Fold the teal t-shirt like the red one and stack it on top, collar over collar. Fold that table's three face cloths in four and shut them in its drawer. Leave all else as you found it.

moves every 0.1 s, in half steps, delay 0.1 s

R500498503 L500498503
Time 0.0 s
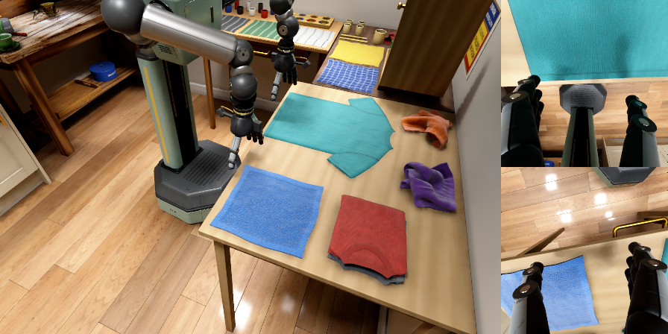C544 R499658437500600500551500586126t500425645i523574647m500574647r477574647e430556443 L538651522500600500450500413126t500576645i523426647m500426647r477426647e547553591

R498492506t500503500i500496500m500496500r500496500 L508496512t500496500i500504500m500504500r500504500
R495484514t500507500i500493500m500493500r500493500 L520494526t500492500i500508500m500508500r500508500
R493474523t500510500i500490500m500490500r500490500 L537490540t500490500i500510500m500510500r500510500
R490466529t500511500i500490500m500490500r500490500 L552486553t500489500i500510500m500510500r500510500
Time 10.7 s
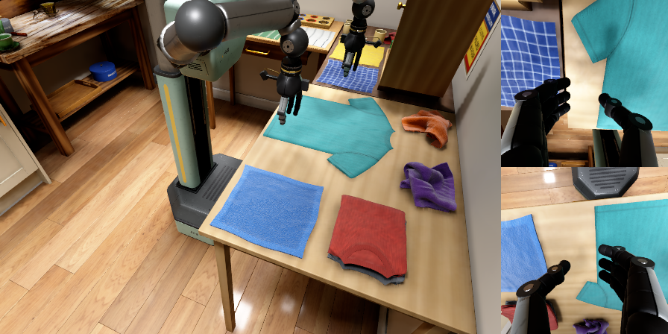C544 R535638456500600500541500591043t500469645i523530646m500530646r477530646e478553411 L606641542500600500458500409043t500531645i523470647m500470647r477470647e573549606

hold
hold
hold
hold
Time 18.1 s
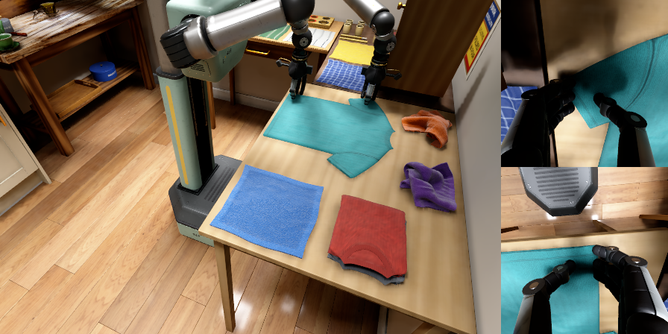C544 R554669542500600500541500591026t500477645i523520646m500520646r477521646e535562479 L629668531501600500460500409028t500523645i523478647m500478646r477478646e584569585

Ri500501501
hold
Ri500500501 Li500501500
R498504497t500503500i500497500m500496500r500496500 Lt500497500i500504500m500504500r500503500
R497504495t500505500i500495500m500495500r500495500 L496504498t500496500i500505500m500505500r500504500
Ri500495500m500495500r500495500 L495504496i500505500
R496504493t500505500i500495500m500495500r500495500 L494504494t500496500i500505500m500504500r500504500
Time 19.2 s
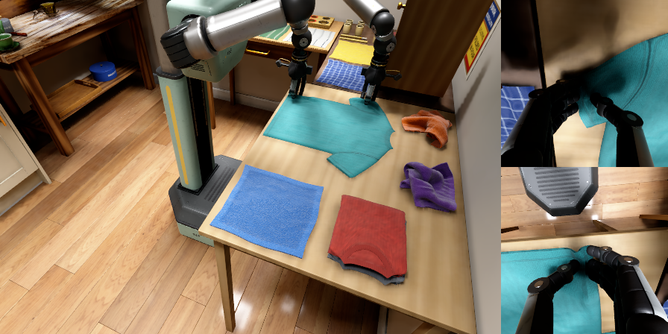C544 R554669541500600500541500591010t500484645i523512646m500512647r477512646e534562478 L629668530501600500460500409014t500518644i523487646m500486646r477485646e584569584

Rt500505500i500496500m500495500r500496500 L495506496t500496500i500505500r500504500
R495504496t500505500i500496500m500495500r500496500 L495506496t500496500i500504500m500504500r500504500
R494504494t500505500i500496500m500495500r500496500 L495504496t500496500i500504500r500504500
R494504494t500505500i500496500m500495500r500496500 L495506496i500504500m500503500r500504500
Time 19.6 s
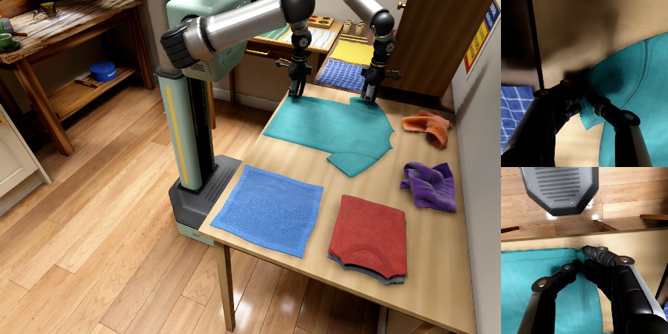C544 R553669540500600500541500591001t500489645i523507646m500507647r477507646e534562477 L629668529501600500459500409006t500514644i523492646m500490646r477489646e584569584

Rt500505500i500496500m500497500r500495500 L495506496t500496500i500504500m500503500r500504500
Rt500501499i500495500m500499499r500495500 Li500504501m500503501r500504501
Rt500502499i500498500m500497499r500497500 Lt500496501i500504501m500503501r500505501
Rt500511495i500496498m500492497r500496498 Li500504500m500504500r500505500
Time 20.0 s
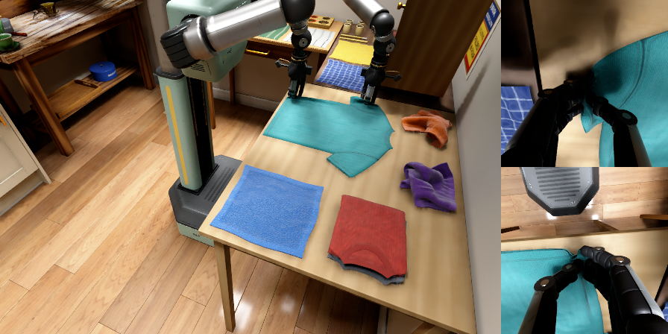C544 R553669540500600500541500591000t500490646i523503647m500508647r477503647e534562477 L628668528501600500459500409001t500511645i523496647m500492646r477493647e584569583

R498504497t500520490i500493495m500488495r500492495 Lt500497500m500505500r500506499
Rt500525486i500490494m500485493r500489494 Lm500502499r500503499
Rr500491495 Lt500488494i500506497m500507497r500506497
Rt500523487i500495498r500494497 Lt500480490i500510495m500512495r500510495
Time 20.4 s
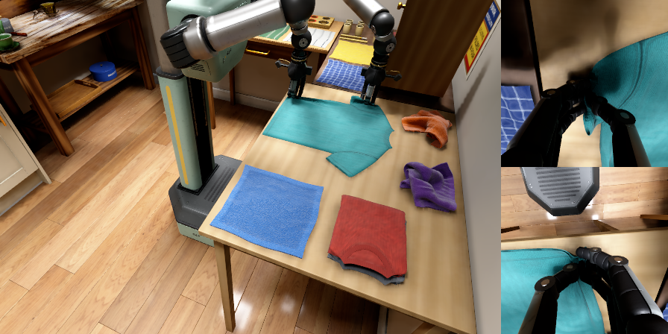C544 R553669540500600500540500591000t500492645i523496642m500509647r477497643e534562477 L628668528501600500459500409001t500510646i523499647m500492647r477498647e584569583

R497504499 Lt500476487i500512494m500515494r500512494
Lt500477487r500508496
hold
Li500502499
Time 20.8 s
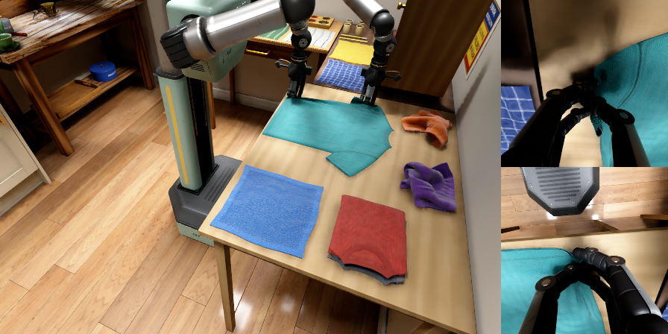C544 R553669540500600500540500591000t500493645i523492641m500510647r477496643e534562476 L628668528501600500459500409000t500508645i523510642m500491647r477507642e584569583

hold
Ri500501500
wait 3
R497500499 L497496499
R496494498 L495484496501498502500
R495488496503498501500 L493468488
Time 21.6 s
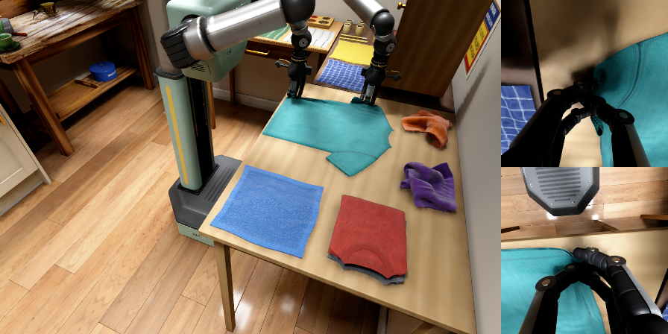C544 R553668540500600500540500591000t500494644i523493641m500510647r477496643e534562476 L628667528500600500460500409000t500507644i523511641m500490648r477508642e584569583

R494482494504498500500t500520488 L489456483
R493482493503500498500 L489454479502500499500
R494482490505500497500m500480492 L487456475
R495484489505500497500 L485460472502500499500m500519492
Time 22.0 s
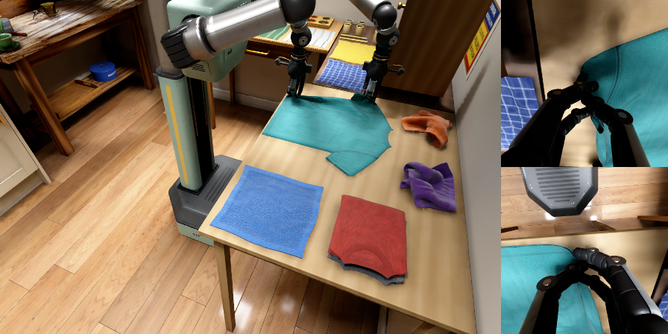C544 R552665539501600502540498592000t500496644i523493641m500511648r477495642e533560473 L626659524500600501460501408000t500505643i523511641m500488648r477508642e583565581

R494484490506500499500 L484464470t500482489
R492486491506500499500 L484468467503500501500
R493486488505500497500i500499500 L483470466
R493488485505500497500 L480472461502500499500
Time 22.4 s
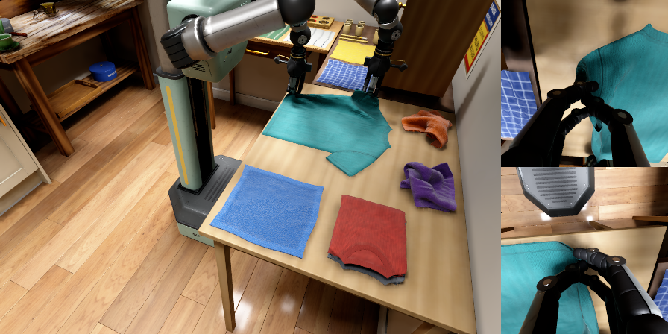C544 R552662537502600507540493592000t500496644i523493641m500512648r477494642e532559467 L624652518500600502460502408000t500504643i523511641m500488649r477508642e580561575

R492488486508500497500 L480476461503500498500
R490490487508500497500 L480480461
R492492486507502496500 L479484459502500499500
R493494485507500496500 L478488457502500499500
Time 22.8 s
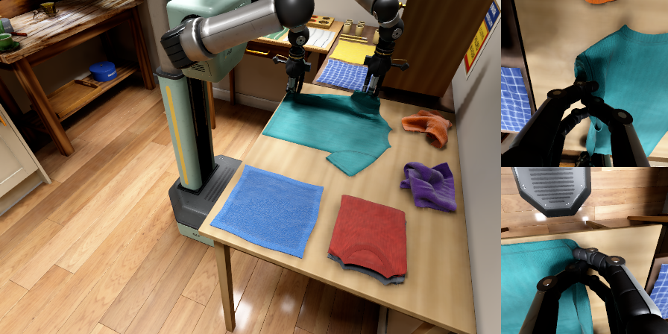C544 R550660534505599512539487591000t500496644i523492641m500512648r477494642e530558460 L620647509501600504460504408000t500504643i523511641m500488649r477508642e578559567

R492494486508500497500 L478492457502500499500e479496452
R490496485508500497500 L476496458502500499500e477492451
R490498485508500497500 L478498457503500498500
R492500486508500497500 L478504457
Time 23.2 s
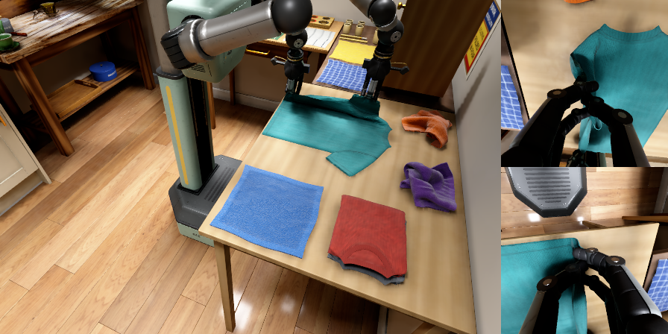C544 R549659531507598518539481590000t500496644i523492641m500512648r477494642e528559452 L616646500502600505460506408000t500504643i523511641m500488649r477508641e574557558

R493502485507500496500 L478508457502500499500
R493502485507500496500 L479512459
R493504488508500497500 L478514462502500499500
R491506489506500499500e489506474 L480518463
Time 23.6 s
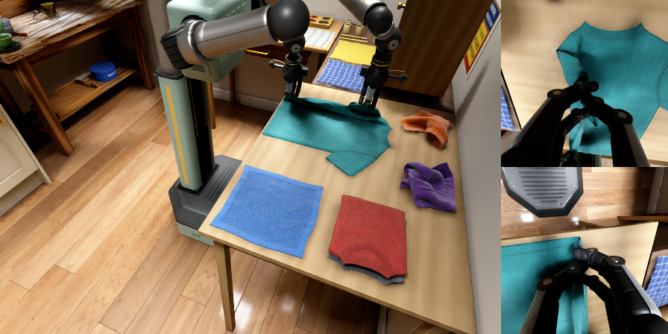C544 R548660527510597523539475589000t500496644i523492641m500512648r477494642e525561445 L612648490502600507460507408000t500504643i523511641m500488649r477508641e570559548

R493508488505500497500 L481524465502500499500
R494508490505500497500 L483526468
R494510490505500497500 L483530468502500499500
R495512492505500497500 L485534472
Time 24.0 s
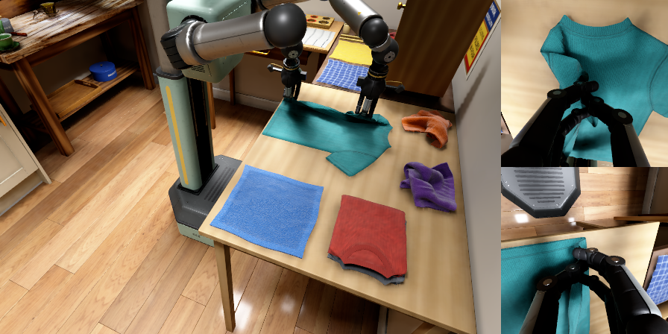C544 R547661525512596527538470588000t500496643i523492641m500512648r477493642e523563440 L608653482503600508460509409000t500504643i523511641m500488649r477508641e566564540

R494512494506500499500 L485536476
R494514494 L487540480502500499500
R495514496502500499500 L490540485
R496512498502500499500 L492532491
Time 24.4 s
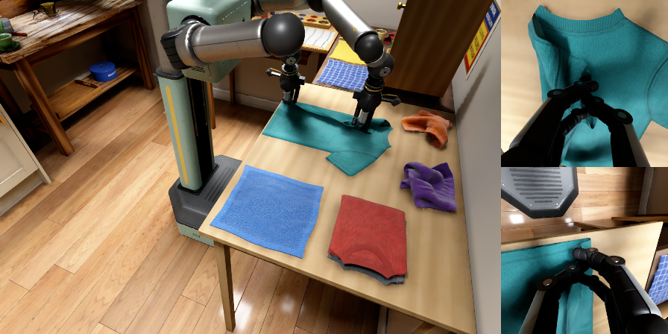C544 R546665523513594530538467587000t500496643i523492641m500512648r477493642e522566435 L606662477503599510460510409000t500504643i523511641m500488649r477508641e563571533

R497508499502500499500 L493522497
R498504501 L497510499
L498502501
hold
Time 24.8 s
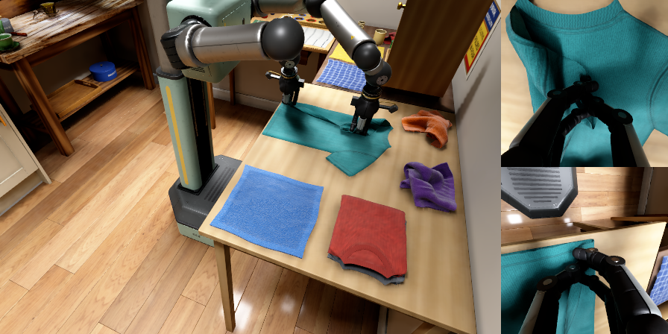C544 R546666523513594531537466586000t500496643i523492641m500512648r477493642e522568434 L605666475503599510460510409000t500504643i523511641m500488649r477508641e562575530

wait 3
R500500504 L499498506
L500498507
hold
hold
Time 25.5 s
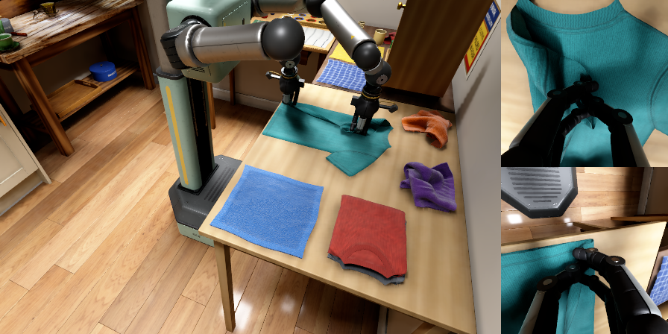C544 R546666523513594531537466586000t500496643i523492641m500512648r477493642e522568434 L605666476503599510460510409000t500504643i523511641m500488649r477508641e563575531

hold
L499500506
L502500511
R499500506 L503500517
R500500507 L504500518
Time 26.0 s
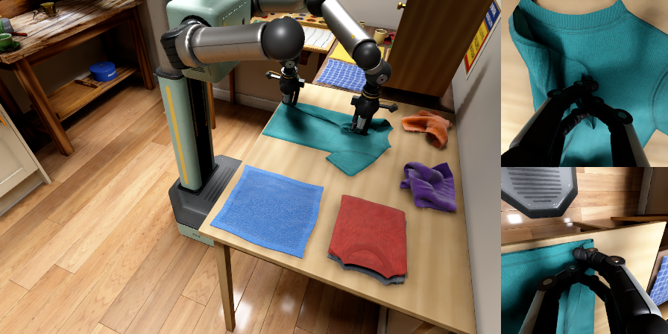C544 R546666523513594531537466586000t500496643i523492641m500512648r477493642e522568434 L606666477503599510460510409000t500504643i523511641m500488649r477509641e563575532

L503500517
R499498503 L503500512
hold
hold
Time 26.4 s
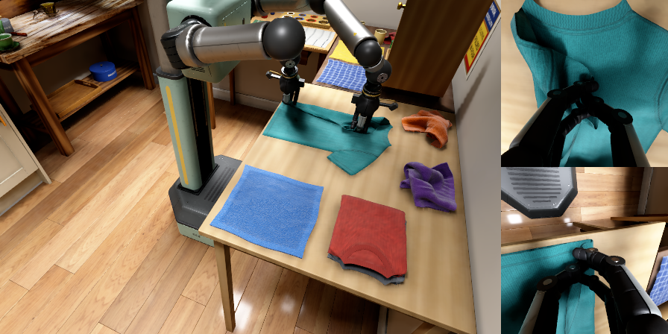C544 R546666524513594531537466586000t500496643i523492641m500512648r477493642e522568435 L607666479503599510460510409000t500504643i523511641m500488649r477509641e566574534

hold
R498498501t500515491i500503501m500482493r500502501 L497500502t500486491i500497501m500517493r500498501
R496498498t500502497i500513504m500493496r500512503 L494500499t500499497i500485504m500506496r500487504
R495498496t500486501i500523505m500506498r500523505 L495498496t500514501i500479504m500495498r500474505
R497498495t500480501i500526504m500510498r500520503 L496498498t500520502i500476504m500491498r500477504
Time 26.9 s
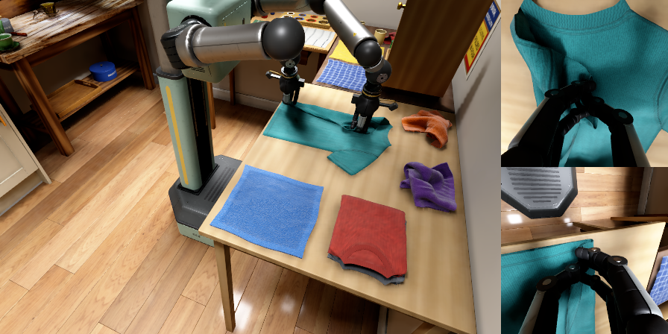C544 R546666523513594531537466586000t500495643i523499643m500512648r477499643e522568435 L606666479503599510460510409000t500505642i523504643m500488648r477503643e565574534

R498496497t500479502m500512499r500517502 L496498498t500521503m500489499r500481502
R498496497t500487501i500511501m500508500r500511501 L496498498t500512502i500483502m500493500r500487501
R498496497t500495501m500503500 L496498498i500490501
R496498498t500499500 L496498498t500501500r500496501
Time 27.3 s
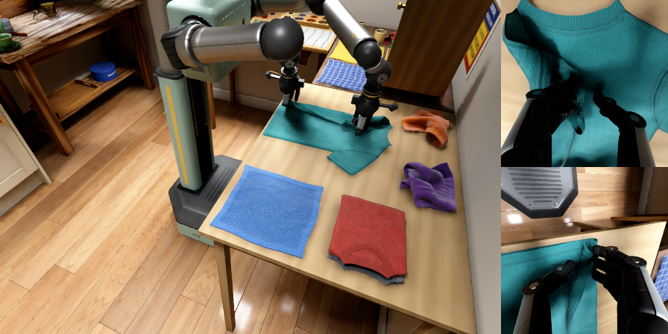C544 R545666522513594531537466586029t500476645i523521646m500522646r477519646e521568433 L606666478503599510460510409027t500523645i523482646m500478646r477480646e564574533

R496498498 L494498499
R496496498 L494498499
Rr500501500
R498498501
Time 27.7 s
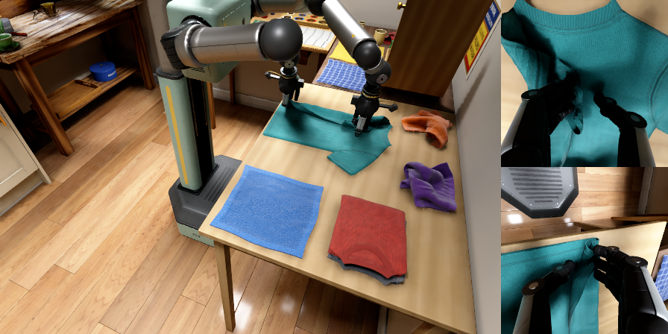C544 R545665521513594531537466586029t500476645i523522646m500522646r477521646e520568432 L606666477503599510460510409028t500524645i523478646m500478646r477478647e564574532

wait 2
R494498490 L492496484
R487494475 L483494466
R478486457498500501500e467486466 L476486458
R475480445492500503500e462472469 L477478463497500499500
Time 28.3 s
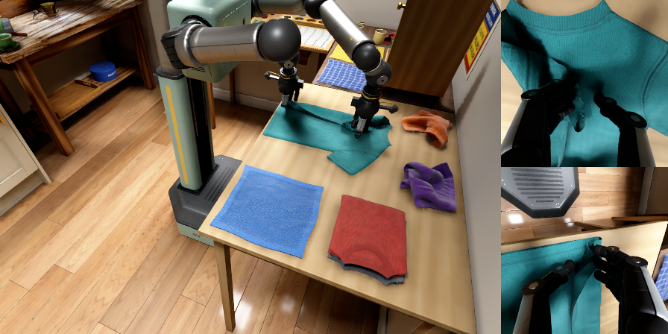C544 R544665519513594531537466586029t500476645i523522646m500522646r477522646e518568430 L604666473503599510460510409028t500524645i523478646m500478646r477478647e560576528

R477474448483500506500 L478468483494500501500
R484470458474500511500 L480460505492500503500
R487464461469500515500 L479452520490500504500
R488462454469500515500 L472450522490500506500
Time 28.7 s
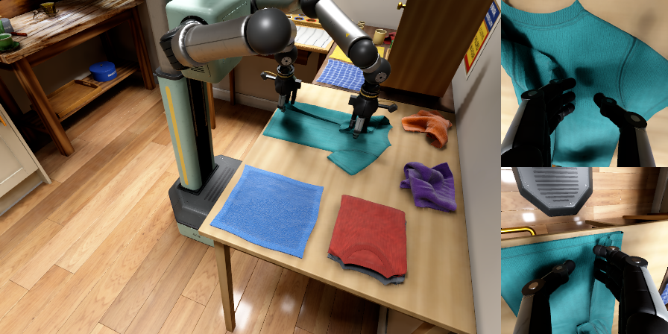C544 R539660507509597521539477589029t500476645i523522646m500522646r477522646e513559428 L600659468503600507460507409028t500524645i523478646m500478646r477478647e559573528

R484462440474500511500 L466450526492500505500
R483466428481500507500e467464492 L465456531494500501500e526454561
R485472420489500505500e452476469 L471466548e527456566
R489478418e441492450 L481474564
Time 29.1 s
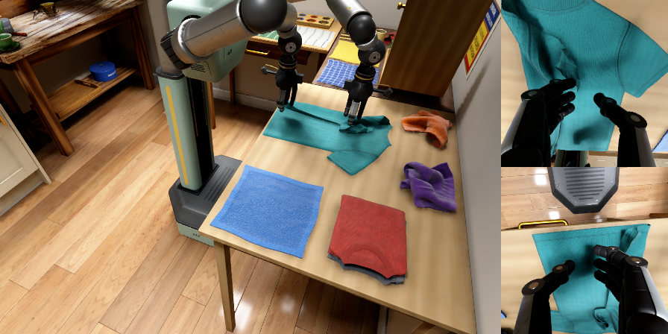C544 R536652493501600502540498592029t500476645i523522646m500522646r477522646e508549430 L593650473500600500460500408028t500524645i523478646m500478646r477478647e566561542

R492482415 L489478577
R497484415 L494482581
R498484417 L495484586
R497486415 L496484588e512474580
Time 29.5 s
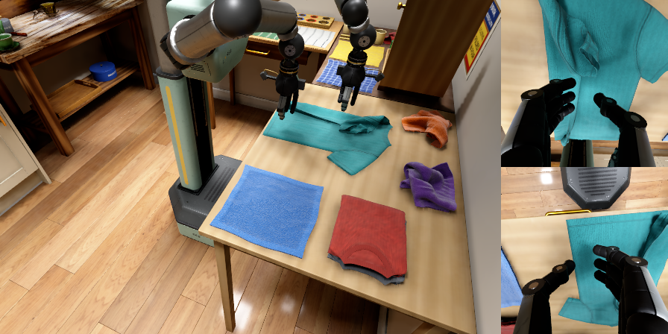C544 R534648475500600501540499592029t500476645i523522646m500522646r477522646e494549418 L590645488500600500460500408028t500524645i523478646m500478646r477478647e573555559

R497486415 L496484588e503468576
R498486417 L496486588e503476576
R498486414 L497486589e503484581
R499488418 L497488586
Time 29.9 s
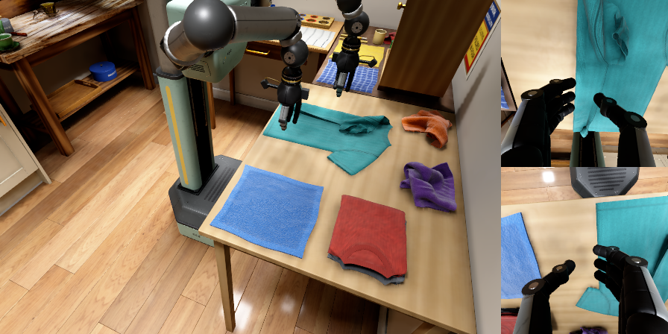C544 R534645456500600501540499592029t500476645i523522646m500522646r477522646e480552409 L589642507500600500460500408028t500524645i523478646m500478646r477478647e575549578

R498490436e467504488 L497490570
R497492457 L497494549
R499494479 L499498524
R499498494 L500498507
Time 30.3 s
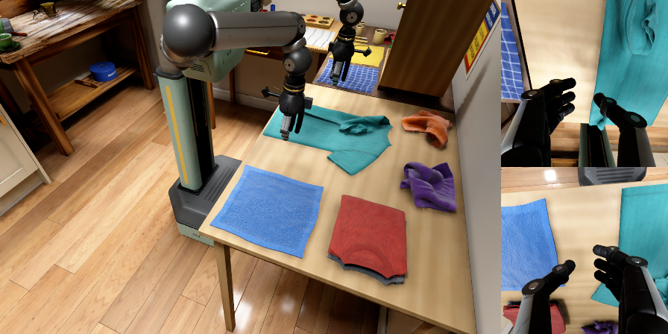C544 R534643441500600501540499592029t500476645i523522646m500522646r477522646e471554406 L589640522499600500460500408028t500524645i523478646m500478646r477478647e575547592

L498498501
hold
hold
hold
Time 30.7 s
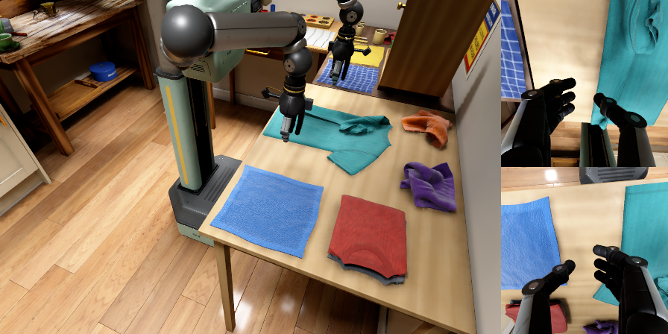C544 R534643440499600500540500592029t500476645i523522646m500522646r477522646e471554406 L589640523499600500460500408028t500524645i523478646m500478646r477478647e575547593

hold
R499498503
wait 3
L510502489500504500500t500496500i500503500m500503500r500504500
L524504474500508500500t500495500i500504500m500505500r500506500
L538508460500510500500t500495500i500504500
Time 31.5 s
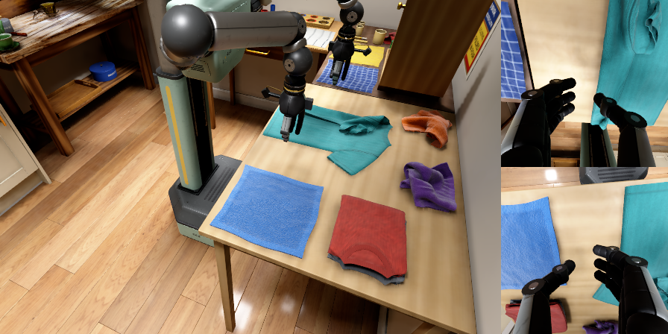C544 R534643440500600500540500592029t500476645i523522646m500522646r477522646e471554406 L590640522499600500459500409027t500523645i523478646m500478646r477478647e575547591

L545510451500512500500t500495500i500504500m500505500r500506499
R498498501 L547512447499514498500t500495500i500504500m500505500r500505499
L549512446499516498500t500495500i500504500m500505500r500504500
L550512448499516498500t500499500i500499500m500501500r500501500
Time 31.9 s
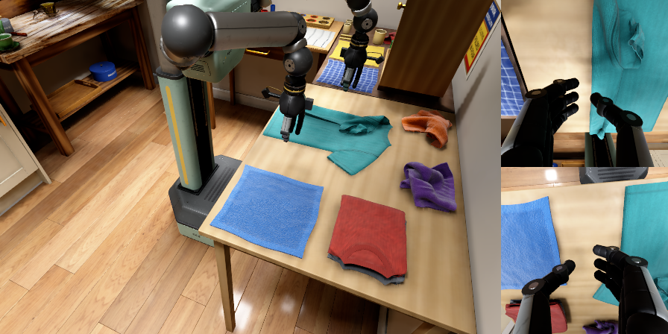C544 R534643440499600500540500592029t500476645i523522646m500522646r477522646e471554406 L599643511499600501451500413015t500517645i523483646m500484647r477485646e575549579

L547512447500516500500t500496498i500502499m500502499r500502499
L547514447500518500500t500499500i500501500m500501500r500501500
L548516449499518498500t500499500i500500501
L549518451497522499500t500496499i500501500m500502500r500502500
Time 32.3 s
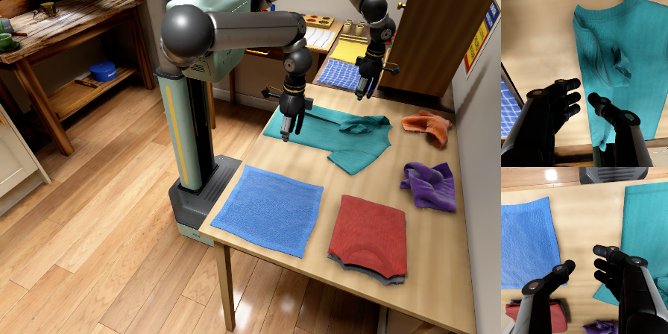C544 R534643440500600500540500592029t500476645i523522646m500522646r477522646e471554406 L610646499499600501440500420009t500514644i523485646m500487646r477487646e574554562

L544524454497524499500t500492497i500504499m500504499r500504499
L536534463499522498500t500492497m500504498r500504498
L528544473499516498500t500503501i500502500m500499500r500499500
L518556484499508498500i500500501r500497501
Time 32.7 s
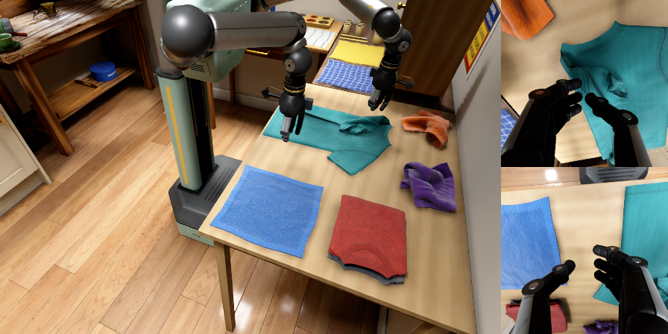C544 R534643440500600500540500592029t500476645i523522646m500522646r477522646e471554406 L620651489499600501427500431001t500509643i523488646m500490646r477490646e570563546

L512564493
L504556500
L499538503
L498518504
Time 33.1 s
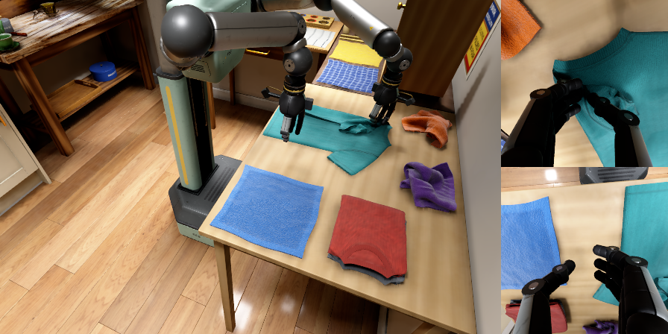C544 R534643440500600500540500592029t500476645i523522646m500522646r477522646e471554406 L624663486499600501425500434007t500513644i523488647m500488646r477488646e570573540

hold
hold
Lm500499501
hold
L498500504
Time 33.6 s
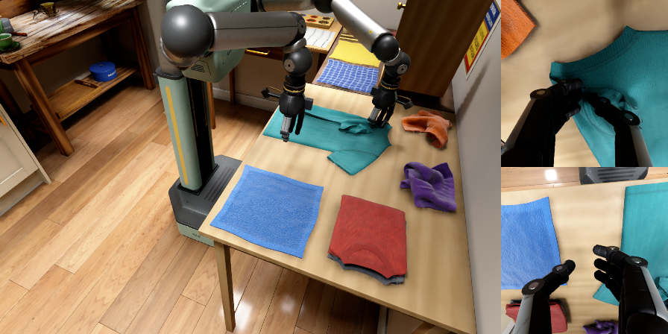C544 R534643440500600500540500592029t500476645i523522646m500522646r477522646e471554406 L624666486500600500425500434009t500514644i523488647m500487647r477488646e570575540

L498502504
hold
Lr500499501
hold
L497502502
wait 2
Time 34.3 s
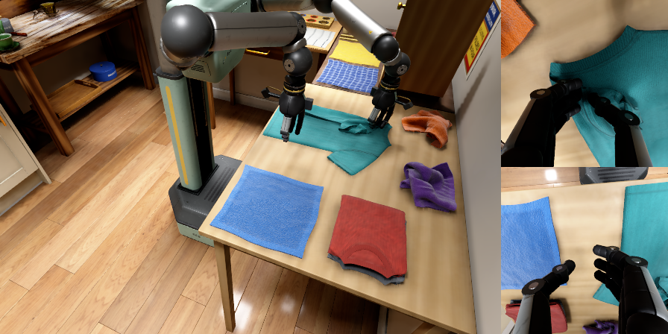C544 R534643440500600500540500592029t500476645i523522646m500522646r477522646e471554406 L624667486500600501425500434009t500514644i523488647m500487647r477488647e571575540

L499500503
Lr500498501
hold
Lt500502501i500498500m500498500r500496501
L497500502t500506500i500494500m500494500r500492500
L496500500t500509501i500491500m500489500r500487500
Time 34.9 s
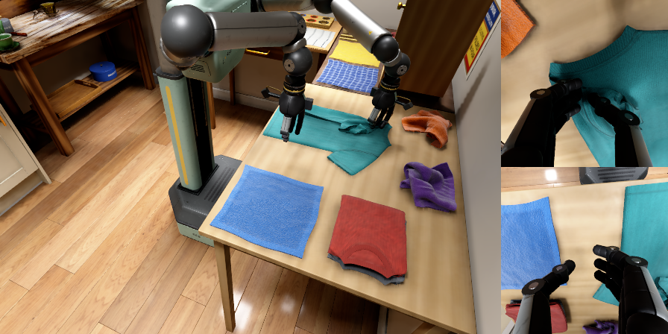C544 R534643440500600500540500592029t500476645i523522646m500522646r477522646e471554406 L624667486500600501425500434009t500514645i523487647m500487647r477488647e570575540

L494500499t500511500i500489500m500484500r500482500
L493502500t500513500i500488500m500481499r500480499
L493500500t500516500i500488500m500479499r500479499
L493500500t500519499i500488500m500478499r500479498
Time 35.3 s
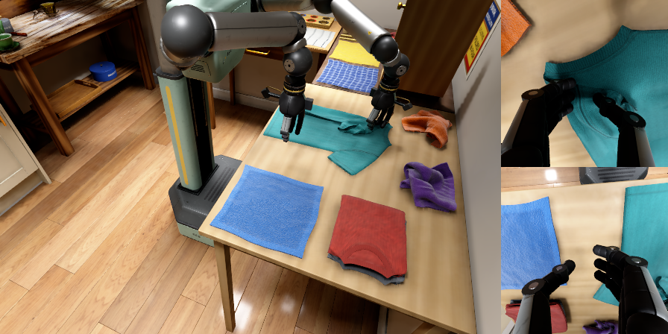C544 R534643440500600500540500592029t500476645i523522646m500522646r477522646e471554406 L623667485500600501425500434031t500524645i523476647m500475646r477473646e570575540

L494502499t500522499i500488500m500478499r500480498
L494500499t500524498i500488500m500478498r500484498
L492500498t500524498i500487500m500480498r500493501
L492500498t500523497i500483500m500495501r500499502
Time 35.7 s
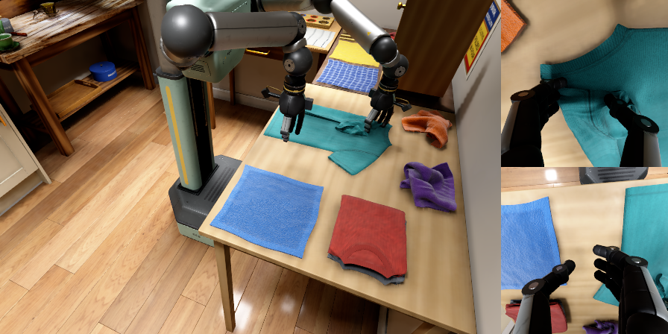C544 R534643440499600500540500592029t500476645i523522646m500522646r477522646e471554406 L622667484500600501425500434074t500543644i523464647m500451645r477450644e570575540

L494500499t500521497i500480499m500501503r500499503
L494500499t500519497i500478498m500501503r500496502
L493502500t500518497i500477497m500496502r500493501
L493502500t500516497i500477496m500492501r500491500
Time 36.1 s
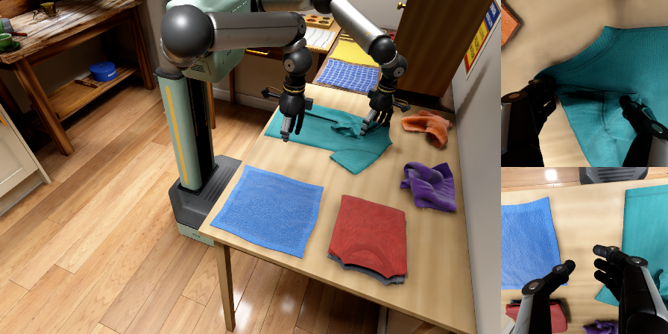C544 R534643440500600500540500592029t500476645i523522646m500522646r477522646e471554406 L620668483500600500425500434104t500566642i523446647m500444646r477446647e570575539

L494500501t500513497i500477495m500490500r500490500
L493500500t500503501i500480495m500491500r500490500
L494500499t500494504
L494500499t500491506i500496500
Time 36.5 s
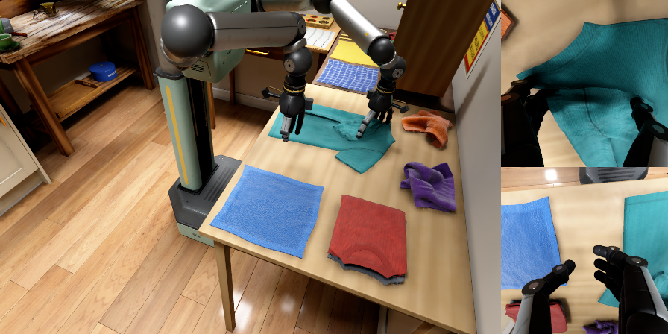C544 R534643440499600500540500592029t500476645i523522646m500522646r477522646e471554406 L619668482500600500425500434126t500581639i523420642m500433647r477434647e570575539

L493502500t500492504i500503502
L493502500t500494503i500507503
L493502500i500509504
L492504498t500497501i500512504
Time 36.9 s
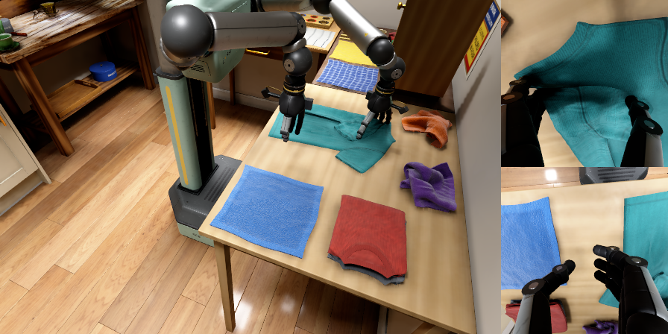C544 R534643440500600500540500592029t500476645i523522646m500522646r477522646e471554406 L618668481500600500425500434126t500574644i523418643m500430647r477431647e569575539

L492502498t500496502i500507503m500502500r500501500
L492502498t500492503i500507503m500504501r500503501
L492504498t500489503i500507503m500505501r500505501
L492504498t500491502r500504501
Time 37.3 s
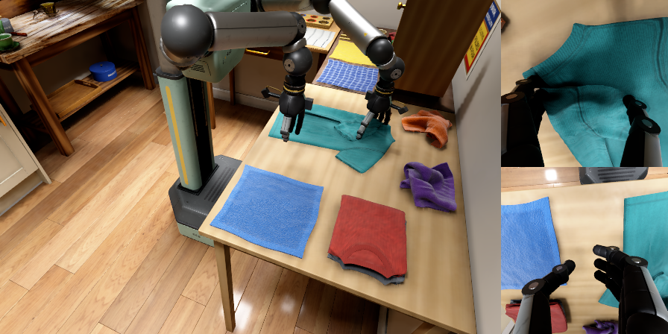C544 R534643440500600500540500592029t500476645i523522646m500522646r477522646e471554406 L618668481500600500425500434120t500570645i523426646m500432647r477432647e569575538

L492504498
L493504500t500496501
L493504500t500498500i500503501
L492504498t500501499i500502500m500499499r500499499
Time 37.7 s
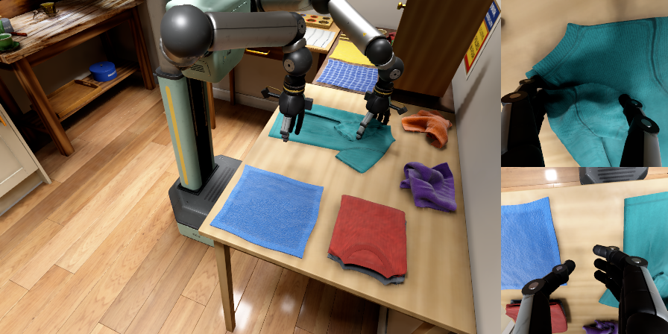C544 R534643440500600500540500592029t500476645i523522646m500522646r477522646e471554406 L616668479499600500425499434111t500564647i523429647m500435648r477435648e569575538

L492502498t500502499
L490502499i500501500
L490502499i500501500
L492502498
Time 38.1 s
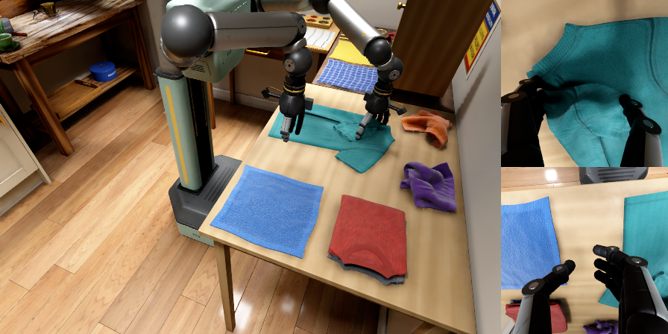C544 R534643440499600500540500592029t500476645i523522646m500522646r477522646e471554406 L615668479500600500425500434113t500565646i523430647m500435647r477435647e568574537

L492502498
L493502500t500502499
L492502498
R499498503 L492502498
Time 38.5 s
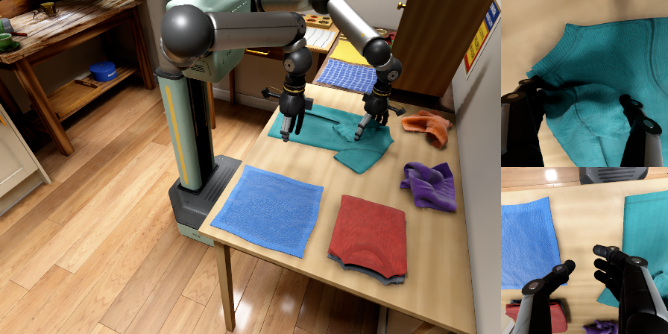C544 R534643440500600500540500592029t500476645i523522646m500522646r477522646e471554406 L614668478500600500425500434113t500566646i523430647m500434647r477434647e568574537

L492502498
L493502500
L494502501
hold
